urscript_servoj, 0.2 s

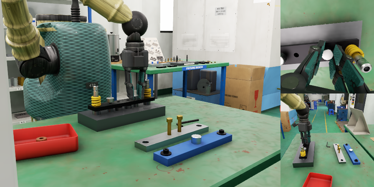R joints 144 21 46 120 -48 -56 84, 579 -21 934, 0 0 -100, 32 95 0, 22. Torso joints 476. Base. Camera 1378 -572 1125, -80 57 -19, 58 81 0
servoj([2.5195, 0.3678, 0.7956, 2.0951, -0.8446, -0.9840, 1.4612])
rq_move(206)
set_torso([0.476])
set_base([0.000, 0.000, 0.0000])

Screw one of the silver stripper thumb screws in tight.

servoj([2.5220, 0.3656, 0.7930, 2.0967, -0.8443, -0.9811, 1.4675])
rq_move(254)
set_base([0.000, 0.000, -0.0002])
